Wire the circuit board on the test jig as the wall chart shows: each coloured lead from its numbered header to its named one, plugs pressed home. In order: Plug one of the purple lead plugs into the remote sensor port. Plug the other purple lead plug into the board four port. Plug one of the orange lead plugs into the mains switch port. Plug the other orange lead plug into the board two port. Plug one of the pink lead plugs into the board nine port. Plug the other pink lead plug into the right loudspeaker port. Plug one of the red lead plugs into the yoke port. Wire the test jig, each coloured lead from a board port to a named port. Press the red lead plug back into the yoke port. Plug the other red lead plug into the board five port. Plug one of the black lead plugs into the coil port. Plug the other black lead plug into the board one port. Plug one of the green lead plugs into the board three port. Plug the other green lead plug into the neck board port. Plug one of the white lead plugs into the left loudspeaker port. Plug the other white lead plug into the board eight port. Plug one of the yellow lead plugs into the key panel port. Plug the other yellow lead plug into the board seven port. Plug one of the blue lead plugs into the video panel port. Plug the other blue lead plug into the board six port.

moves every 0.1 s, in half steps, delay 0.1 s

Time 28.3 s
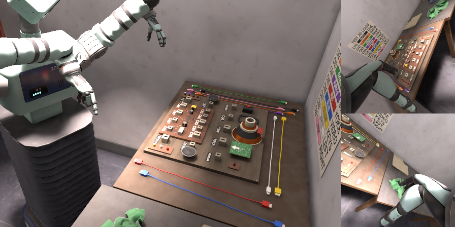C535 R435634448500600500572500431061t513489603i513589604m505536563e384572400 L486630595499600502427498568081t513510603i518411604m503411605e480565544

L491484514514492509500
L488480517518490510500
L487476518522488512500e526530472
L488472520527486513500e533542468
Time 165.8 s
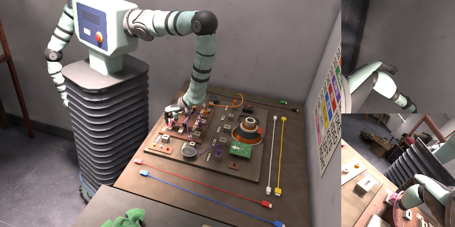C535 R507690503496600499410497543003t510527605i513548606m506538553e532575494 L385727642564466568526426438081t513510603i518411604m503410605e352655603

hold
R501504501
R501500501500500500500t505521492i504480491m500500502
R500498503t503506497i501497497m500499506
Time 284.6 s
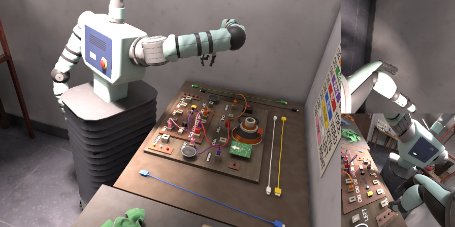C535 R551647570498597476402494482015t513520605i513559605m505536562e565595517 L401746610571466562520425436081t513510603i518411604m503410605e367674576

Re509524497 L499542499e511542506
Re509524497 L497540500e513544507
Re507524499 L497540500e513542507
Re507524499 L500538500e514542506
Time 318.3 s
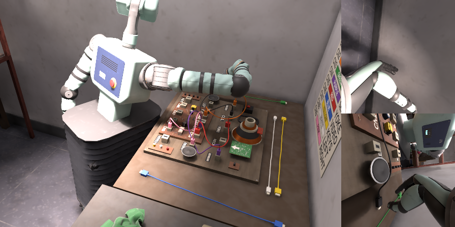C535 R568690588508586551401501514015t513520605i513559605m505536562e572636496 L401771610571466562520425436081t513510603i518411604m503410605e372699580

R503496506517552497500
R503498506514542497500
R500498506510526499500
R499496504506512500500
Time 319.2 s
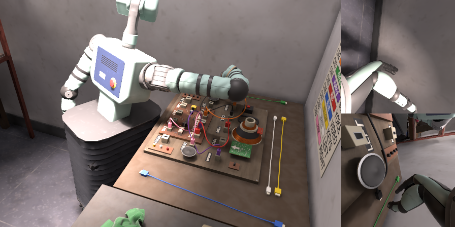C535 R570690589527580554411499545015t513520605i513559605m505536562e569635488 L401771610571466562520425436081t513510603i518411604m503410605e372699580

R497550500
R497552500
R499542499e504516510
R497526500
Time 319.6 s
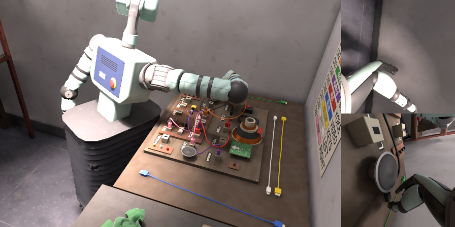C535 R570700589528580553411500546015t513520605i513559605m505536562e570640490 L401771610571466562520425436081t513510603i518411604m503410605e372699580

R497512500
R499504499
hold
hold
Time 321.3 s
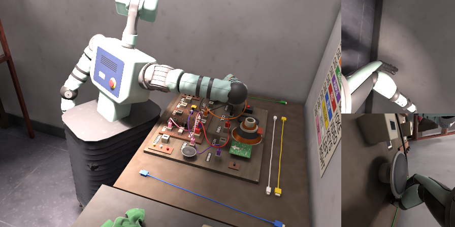C535 R569702589527580554411500546002t513530604i512553607m505537560e570640490 L401771610571466562520425436081t513510603i518411604m503410605e372699580

R503488497m500500497
R500468500499500499500
R496442499t501509497i502488496m500500497
R492420497497500500500t501506499i501492498
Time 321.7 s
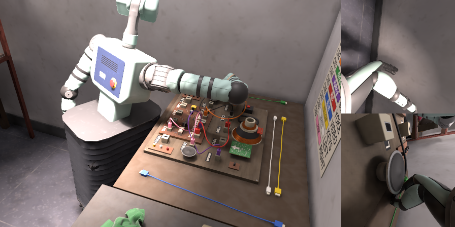C535 R570698589528580553411500546002t512529604i513551606m505537557e570637489 L401771610571466562520425436081t513510603i518411604m503410605e372699580

R489400494496500501500t501508498m500500498
R485390490493498504500t501510497i501491497m500501498
R480388486489498506500t502512497i502489497
R471390478484498510500t502513496i502488496m500501498
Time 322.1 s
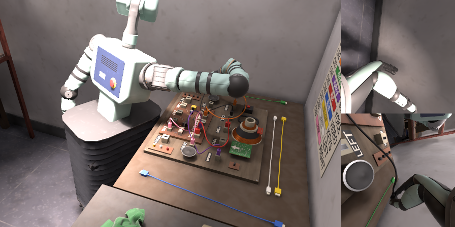C535 R567676587526583550411501546003t512528604i513551606m505538554e567626486 L401771610571466562520425436081t513510603i518411604m503410605e372699580

R464392471480496511500t502514496i502486496
R457406458473496512500t502514495i503485495m500500499
R448426441464494518500t502515494i503484494
R450444426459494521500t502515495
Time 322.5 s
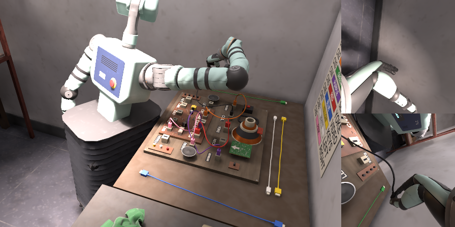C535 R559655579518592535410501544003t513529604i514551606m505538553e564619484 L401771610571466562520425436081t513510603i518411604m503410605e372699580

R454458416456494521500t502514495
R464474409452494522500
R479488404450494523500
R490510404453494521500
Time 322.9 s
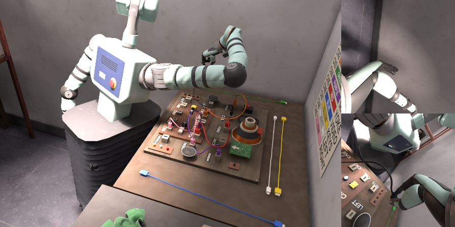C535 R550648559502600503408501540003t513529604i514551606m505538553e561616480 L401771610571466562520425436081t513510603i518411604m503410605e372699580

R500538411456494518500
R505564425460494516500
R508586442469496514500
R509600458477496508500
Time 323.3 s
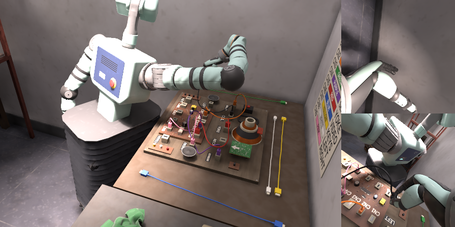C535 R550659539490596473407500536003t513529604i514551606m505538553e559618476 L401771610571466562520425436081t513510603i518411604m503410605e372699580

R505602470483498505500
R500588483489498503500
R500566492494498500500e511512511
R500542497
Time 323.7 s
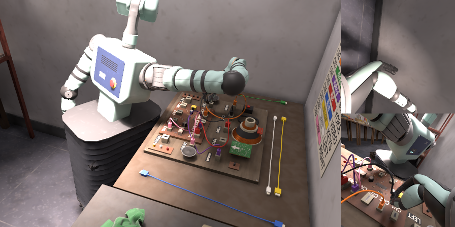C535 R551680533486591462406500535003t513529604i514551606m505538553e562623478 L401771610571466562520425436081t513510603i518411604m503410605e372699580

R497520500499500499500
R497508500t502512496i501487496
Rt502508498i500491498
Rt502507498i501493498
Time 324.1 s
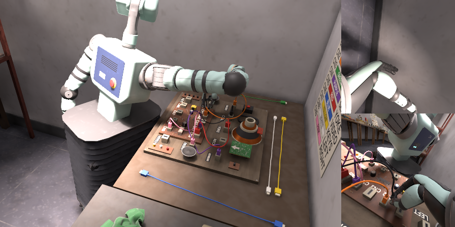C535 R551685533486591461406500535003t513529604i513551606m505538553e562624478 L401771610571466562520425436081t513510603i518411604m503410605e372699580

Rt502508498m500499501
hold
R500500503499500501500
R504508507490502507500
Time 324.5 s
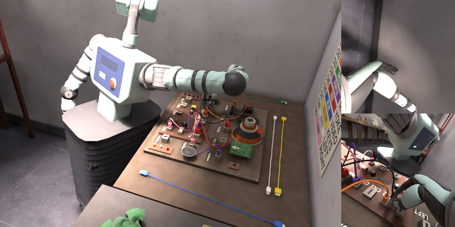C535 R551685533486591461406500535003t514529605i513552606m506537554e563624479 L401771610571466562520425436081t513510603i518411604m503410605e372699580

R506516511483504511500
R503518509
R500512503500500500500
R499502504511500494500
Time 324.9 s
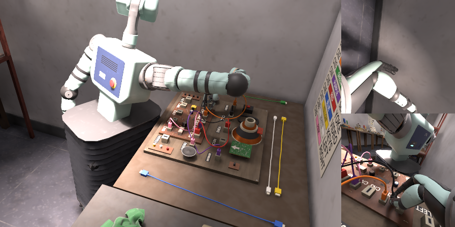C535 R553689535480587455407498536003t514529605i513552606m506537554e566627483 L401771610571466562520425436081t513510603i518411604m503410605e372699580

R498494507520500492500
R500494506524500490500
R501494504524502490500
R501494504524502490500t499508498m500500501
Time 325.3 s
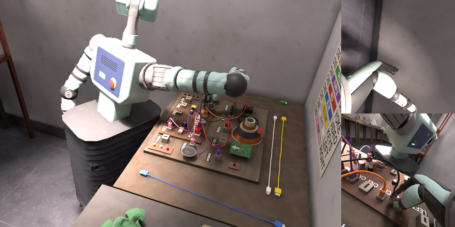C535 R553689536486594468407498536003t515529605i513552606m506537554e563625479 L401771610571466562520425436081t513510603i518411604m503410605e372699580

R500494506524500490500
R500494506523500492500
R499496504518500493500
R499496504514500495500
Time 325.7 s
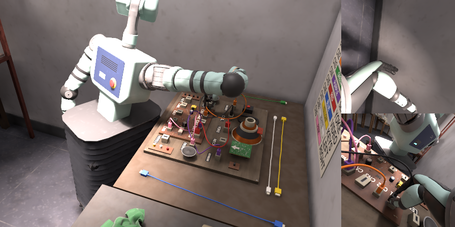C535 R554688538492599485407498536003t514529605i513552606m506537555e559622474 L401771610571466562520425436081t513510603i518411604m503410605e372699580

R500496503510500496500
R499494501506500497500
R497490500t499507498i501489497
R497480500
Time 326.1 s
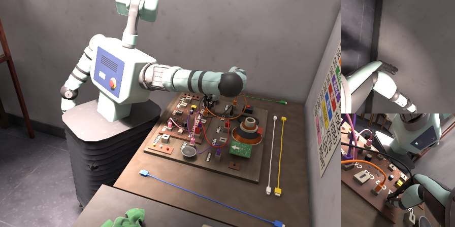C535 R554688539495599491407498536003t514529605i513552606m506537555e558621472 L401771610571466562520425436081t513510603i518411604m503410605e372699580

R499474501
R500484506
R500498508
R500504506
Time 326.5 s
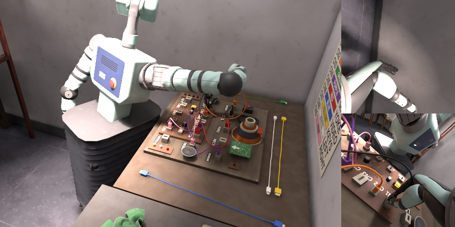C535 R554685539495599491407498536003t513528605i513551606m506537555e558621473 L401771610571466562520425436081t513510603i518411604m503410605e372699580

R500502503
R499500501
hold
hold
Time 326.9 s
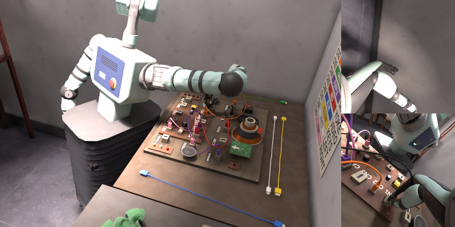C535 R555686540495599491407498536004t513528605i513551606m506537555e558621473 L401771610571466562520425436081t513510603i518411604m503410605e372699580

R496498501503496506500
R496498501504494510500
R497500503503496506500
R497502500501498501500
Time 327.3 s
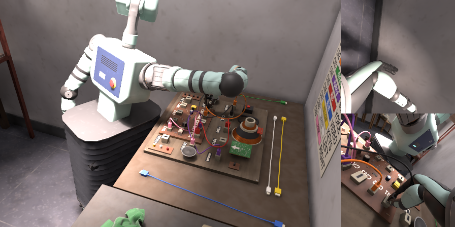C535 R554687540491599493406493533004t513528605i513551606m506537555e559622474 L401771610571466562520425436081t513510603i518411604m503410605e372699580

R497504500
R497506500
Rt501509497i502489496
Rt501511497i502488496m500500499
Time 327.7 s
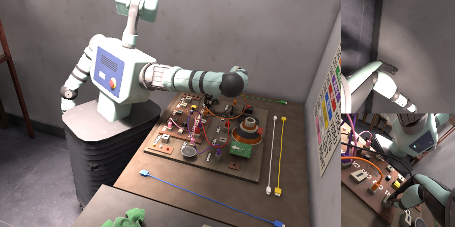C535 R554687541490599493406493533004t513528605i513550606m506537555e559623474 L401771610571466562520425436081t513510603i518411604m503410605e372699580

Rt501513496i502487496
Rt501515495i502486495
Rt502519493i503482493
R499502499500502500500t503526489i505474488
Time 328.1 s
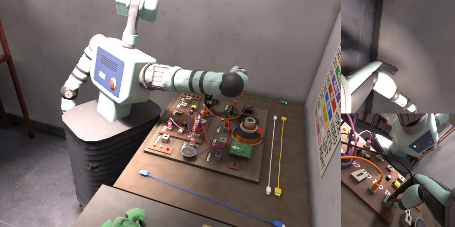C535 R554688541490599493406493533003t513528605i513550606m506537554e560623474 L401771610571466562520425436081t513510603i518411604m503410605e372699580

Rt504528487i506472486m500501499
R499504496504502501500
R499506496506502503500
R497508497500502500500
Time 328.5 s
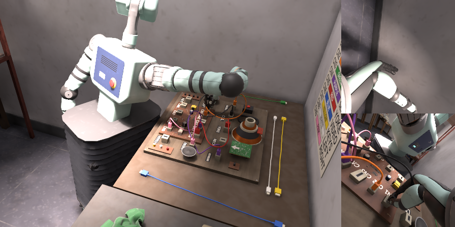C535 R554688540489599495406492534003t513529604i513550606m506538553e559622474 L401771610571466562520425436081t513510603i518411604m503410605e372699580

R497510500493504496500
R499512501494502503500
R503512500500500511500
R503512497504502513500
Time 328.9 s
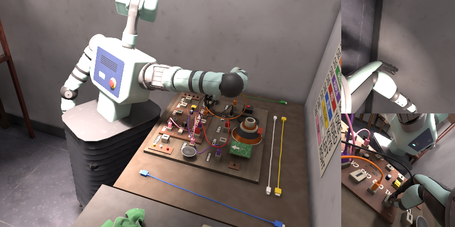C535 R554689541488599493407491536002t513529604i513550606m506538553e560624475 L401771610571466562520425436081t513510603i518411604m503410605e372699580

R502514493507504510500
R497510494506504500500
R494510497503502489500
R493512498496498487500
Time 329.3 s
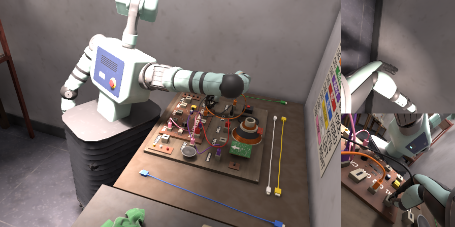C535 R555690540484599497408487537002t513529604i513550606m506538553e559623473 L401771610571466562520425436081t513510603i518411604m503410605e372699580

R494512500492496491500
R497512500493496501500
R500512500497496508500
R499512499500496506500
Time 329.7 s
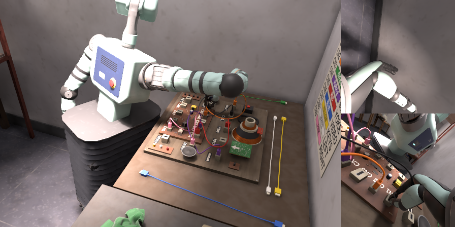C535 R554690541488599493407491535002t513529604i513550606m506538553e560624475 L401771610571466562520425436081t513510603i518411604m503410605e372699580

R497512497504498499500
hold
hold
R497506500t502521492i504478490
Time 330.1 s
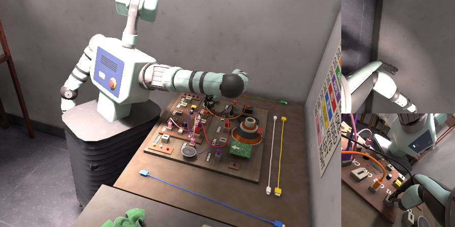C535 R554690540487599495407490534002t513529604i513550606m506538553e560624475 L401771610571466562520425436081t513510603i518411604m503410605e372699580

R497500500t500507498i501492498
R497500500t500499500i500501500
R497496500t500499500
R501480504t500499500i500501500
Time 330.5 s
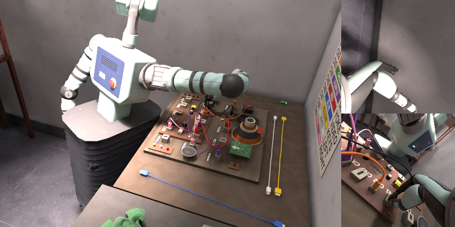C535 R554689541487599494407490534005t513527604i513552606m506538553e560624474 L401771610571466562520425436081t513510603i518411604m503410605e372699580

R510460507t500498500i500502500
R534436506t500495500i499506499m500500501
R557416504t500490500i500510499m500501503
R564406494m500499504
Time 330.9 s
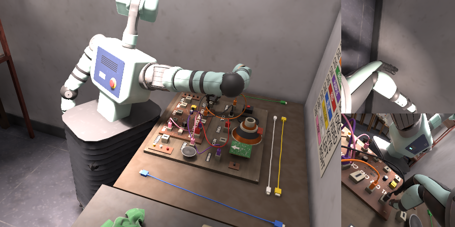C535 R560679542487599495407490534011t513524605i513556606m506538553e560622475 L401771610571466562520425436081t513510603i518411604m503410605e372699580

R562400490500502500500i500505500m500498507
R555394499504512496500i500501500
R552394513509524494500m500500504
R565416526513536490500m500500502e507484518
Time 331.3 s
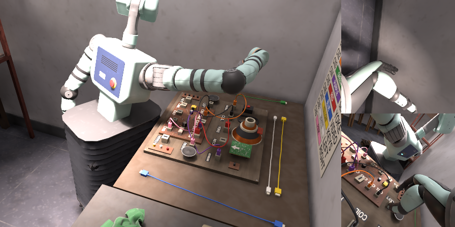C535 R574657541489599498409490540020t513517604i513563606m506536560e560619477 L401770610571466562520426436081t513510603i518411604m503410605e372699580

R584444535516544487500
R594470539516548485500
R600490542514550480500
R601500544514550478500
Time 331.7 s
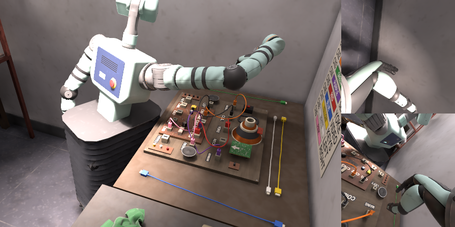C535 R594647550500599511426492567020t513516604i513562606m506536562e563619482 L401771610571466562520425436081t513510603i518411604m503410605e372699580

R598506544514550478500
R598510544512550478500
R597516545509550475500
R593536544506548475500
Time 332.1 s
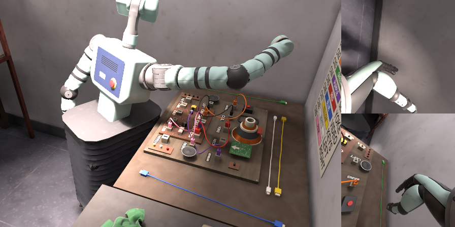C535 R617649559520597516454495589020t513516604i513562606m506536562e567621489 L401771610571466562520426436081t513510603i518411604m503410605e372699580

R589556542505544476500
R586568539503544477500
R583570539502544476500
R584564541500544475500
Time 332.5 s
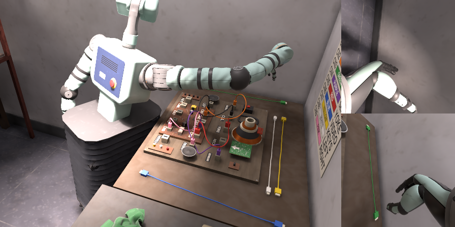C535 R637662568539592508486498599020t513516604i513562606m506536562e571628497 L401771610571466562520425436081t513510603i518411604m503410605e372699580

R586560542498546475500
R580568542496546476500
R567576538495542477500
R544574525496530482500
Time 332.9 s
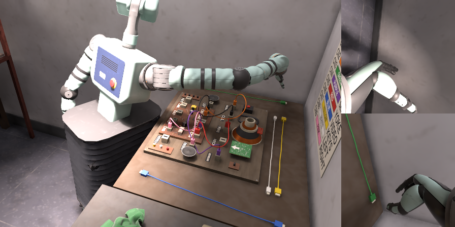C535 R656678576553584490519500598020t513516604i513562606m506536562e575636513 L401771610571466562520425436081t513510603i518411604m503410605e372699580

R521562513497518489500
R508540503499508493500
R501520501
hold
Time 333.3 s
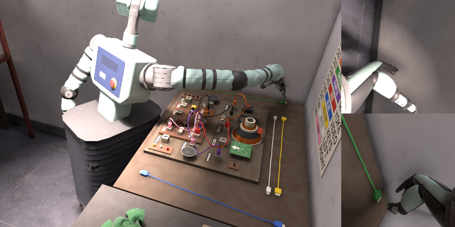C535 R661690578557580482530500595020t513516604i513562606m506536562e575641518 L401771610571466562520425436081t513510603i518411604m503410605e372699580

R497498500
hold
hold
R497522500499504499500
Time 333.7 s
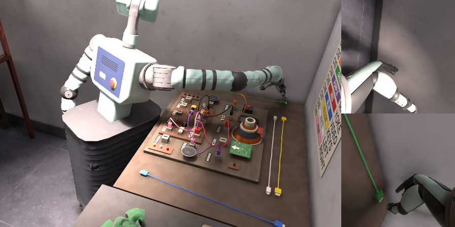C535 R661690578557580482530500595020t513516604i513562606m506536562e575641518 L401771610571466562520425436081t513510603i518411604m503410605e372699580

R497548500499506499500
R497550500
R497540500
R496526499
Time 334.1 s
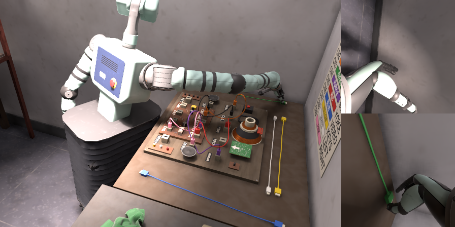C535 R661701578557580480532501595020t513516604i513562606m506536562e575647521 L401771610571466562520425436081t513510603i518411604m503410605e372699580

R496512499
hold
hold
hold
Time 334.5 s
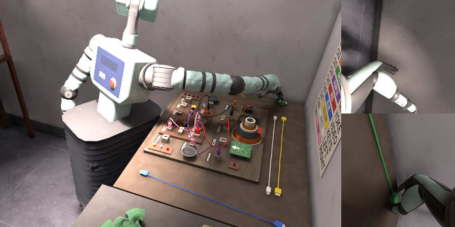C535 R661702578557580480532500595020t512517604i512563606m506536562e575648521 L401771610571466562520425436081t513510603i518411604m503410605e372699580

Rt501505500i501494500
hold
Ri501493500
Rt501504500i501492499
Rt501504500i501491499
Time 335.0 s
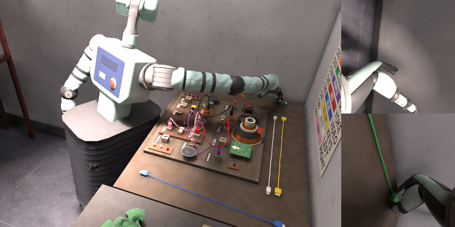C535 R661702579557580480532500595015t512521604i512560606m506536562e575648521 L401771610571466562520425436081t513510603i518411604m503410605e372699580

Rt501504500i501492499
Rt501505500i501493500
Ri501494500
Rt501501500i501497499
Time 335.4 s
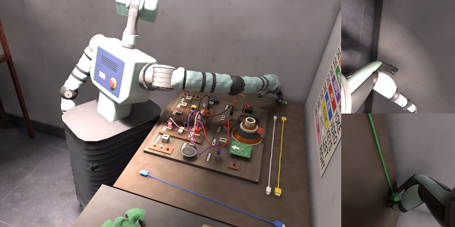C535 R661702579557580481532500595010t512523605i512555606m506536562e575648521 L401771610571466562520425436081t513510603i518411604m503410605e372699580

Rt501506498i501492497
Rt501511497i502487496m500500498
Rt502514496i503485495m500500497
R497498497t502513496
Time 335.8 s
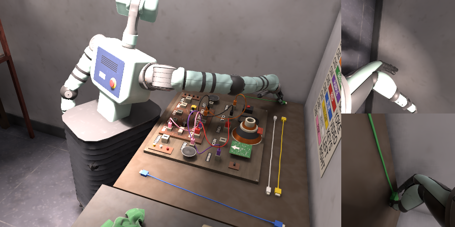C535 R661702579557580481532500595008t512525604i513555605m506536560e575648521 L401771610571466562520425436081t513510603i518411604m503410605e372699580

R497488497i503485495m500500497
R497470497
R496448499t501510497i501487496m500500497e502466493
R492426500501500501500t501506499i500492498
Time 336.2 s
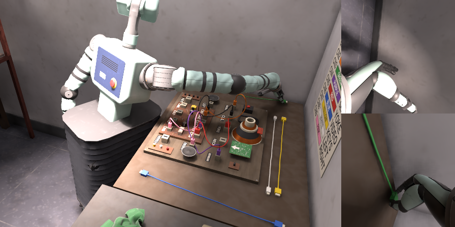C535 R661697578557580480532500595008t512524604i514554605m506536557e575643519 L401770610571466562520426436081t513510603i518411604m503410605e372699580

R487408501503496503500t501505499i500493499m500500497
R480398500503492506500t501506499
R476396498501488510500t501508498i501492498m500501499
R469398497501484513500t501510497i502491497m500501499
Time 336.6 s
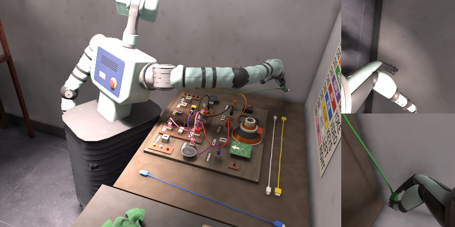C535 R658676578555582485527500596009t513523605i513554606m506537554e575633514 L401771610571466562520425436081t513510603i518411604m503410605e372699580

R458400497503480514500t501511497i502490497
R449404494503476517500t501512497i502488496
R441410491503474520500t501513496i502487495m500500499
R432418488503470523500t501514496i502486495
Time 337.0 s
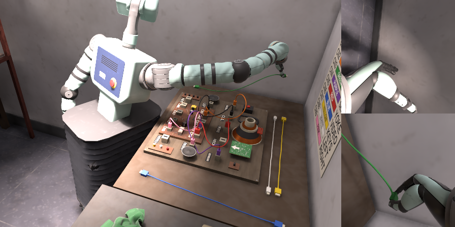C535 R647656577546589495510500599009t513524604i513553605m506538553e573624508 L401771610571466562520425436081t513510603i518411604m503410605e372699580

R427428482502468525500
R421438476498468527500i501487496
R418448471495466527500
R414456466495466527500
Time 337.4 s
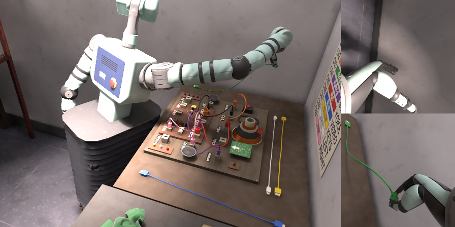C535 R630643573529596503486501599009t512524604i513553605m506537553e571618502 L401771610571466562520425436081t513510603i518411604m503410605e372699580

R413466462495466527500
R418476462494468525500
R430484465493474521500
R449490474494482514500
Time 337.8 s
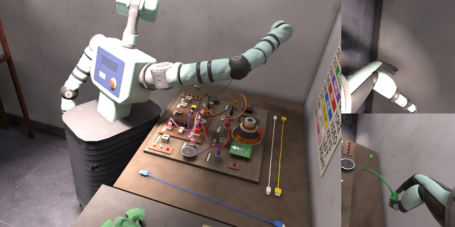C535 R613638565512599504464500593009t512524604i513554605m506537553e568615495 L401771610571466562520425436081t513510603i518411604m503410605e372699580

R470494487497490508500
R486496494497494506500
Rt501509497i501490497
Rt501506499i501494499
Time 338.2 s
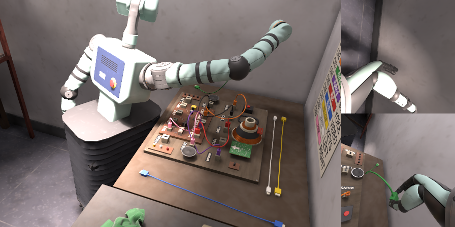C535 R609637563508600503459501591009t512524604i513554605m506537553e567615494 L401771610571466562520425436081t513510603i518411604m503410605e372699580

Rm500500501
hold
R497498500i501493498
R497500500e497490500 L499494501
